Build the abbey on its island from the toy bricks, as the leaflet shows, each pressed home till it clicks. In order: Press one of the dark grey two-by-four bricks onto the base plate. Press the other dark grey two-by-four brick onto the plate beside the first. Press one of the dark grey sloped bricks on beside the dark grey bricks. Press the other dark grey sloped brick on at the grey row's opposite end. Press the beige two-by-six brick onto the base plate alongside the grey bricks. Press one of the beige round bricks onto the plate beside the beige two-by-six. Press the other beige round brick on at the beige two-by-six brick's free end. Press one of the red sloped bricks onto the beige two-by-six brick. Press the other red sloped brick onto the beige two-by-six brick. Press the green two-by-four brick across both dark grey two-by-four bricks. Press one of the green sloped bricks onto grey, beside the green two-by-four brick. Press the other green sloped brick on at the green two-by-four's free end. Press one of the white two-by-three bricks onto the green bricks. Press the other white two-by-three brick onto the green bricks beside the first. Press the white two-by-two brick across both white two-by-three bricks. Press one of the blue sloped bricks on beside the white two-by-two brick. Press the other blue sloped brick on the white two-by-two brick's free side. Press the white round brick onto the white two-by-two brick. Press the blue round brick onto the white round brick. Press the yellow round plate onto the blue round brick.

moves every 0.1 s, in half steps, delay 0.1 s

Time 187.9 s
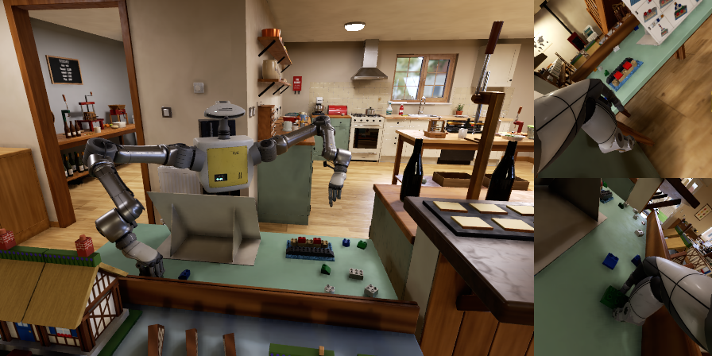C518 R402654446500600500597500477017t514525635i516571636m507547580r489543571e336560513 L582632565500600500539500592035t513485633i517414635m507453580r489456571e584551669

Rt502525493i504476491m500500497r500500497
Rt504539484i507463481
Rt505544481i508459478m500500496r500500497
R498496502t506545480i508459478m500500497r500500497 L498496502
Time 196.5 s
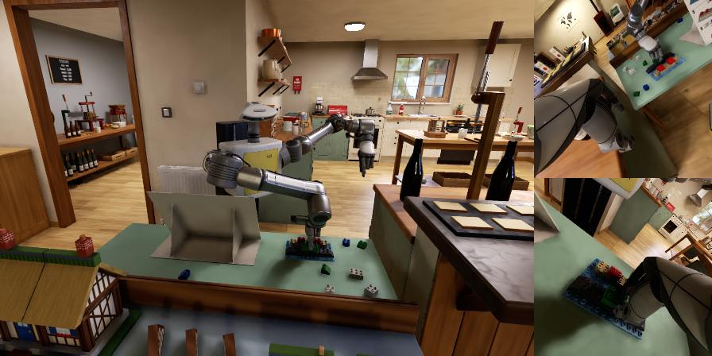C518 R543647490500600501512499599013t515529634i517570635m507548568r489546560e465562461 L617594570500600500513500599035t513485633i517414635m507453580r489456571e606549680

R500502508t501541482
R495508505t501541482
R494516501t501541482
R494522499t501541482
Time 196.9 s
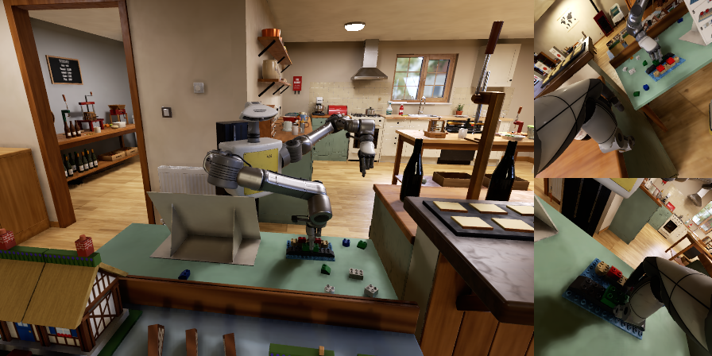C518 R544647490500600500512500599013t515529634i517570635m507548568r489546560e465562461 L617594570500600500513500599035t513485633i517414635m507453580r489456571e606549680

R494528499t501541482e508510500
R494528499t505542481i508458478e508510500
Rt505542481
Rt505542481
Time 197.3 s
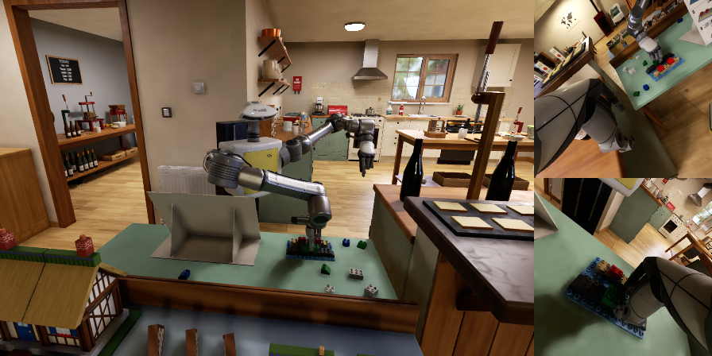C518 R544648490501600500512500599013t515529634i517570635m507548568r489546560e466562462 L617594570500600500513500599035t513485633i517414635m507453580r489456571e606548680

Rt505542481
Rt503534487i506464484
R494514501t501514497i502485496
R494504501t500499500i499500500
R494500501i500501500
R496496501i500501500
R496490501t500500499i501500500
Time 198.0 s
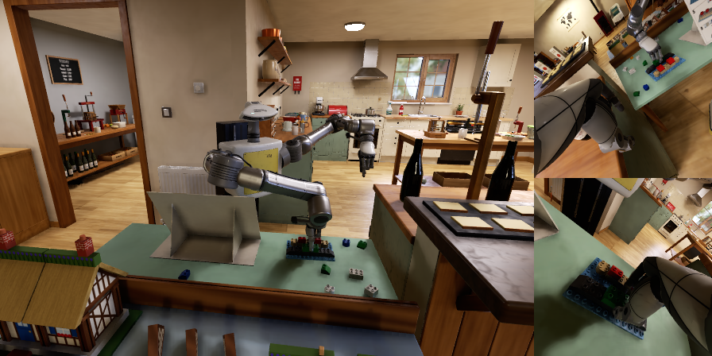C518 R544648490500600500512500599017t515527634i516572635m507548568r489546560e465562462 L617595570500600500513500599035t513485633i517414635m507453580r489456571e606548680

R496484501t500498500i501502500
R497474496t499494500i500506500m500499503r500499503
R498466490i500507500m500499507r500499506
R497472478t499497501i499504500m500498508r500499507
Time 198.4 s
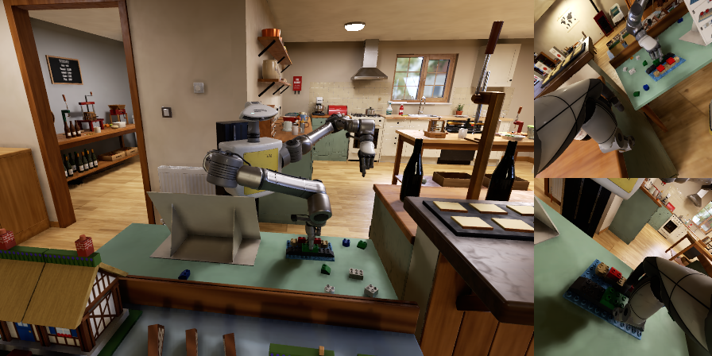C518 R543645490500600500512500599020t514525634i517575635m507548568r489546561e464561462 L617594570500600500513500599035t513485633i517414635m507453580r489456571e606548680

R495488466m500499508r500499506e498498500
R496502470t500501500m499500506r500499505
R498512480
R496528491r500499502
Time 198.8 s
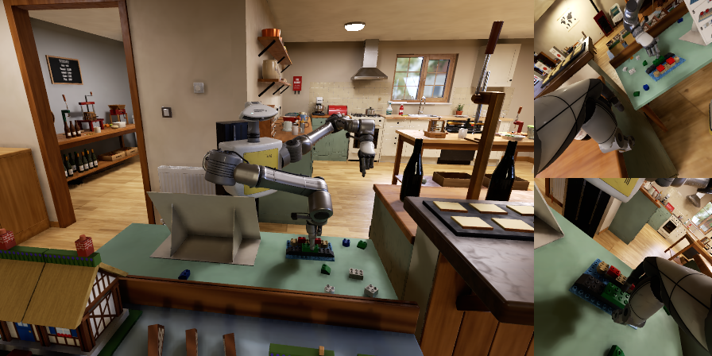C518 R543642484500600501512499599024t514522634i516579635m507546578r489544569e463560461 L617594570500600500513500599035t513485633i517414635m507453580r489456571e606548680

R496540493
R496544493
R496554491e512526499
R499502496500500500500t500499500i500503501
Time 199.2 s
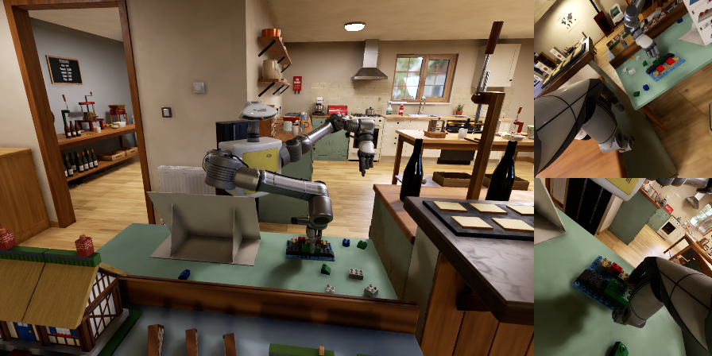C518 R543645483501600502512498599023t514523634i516578634m506547580r489543571e464564461 L616594571500600500513500599035t513485633i517414635m507453580r489456571e606548680

R501504496500500500500i500503502
Rt500499500i501503501
hold
Ri500501501
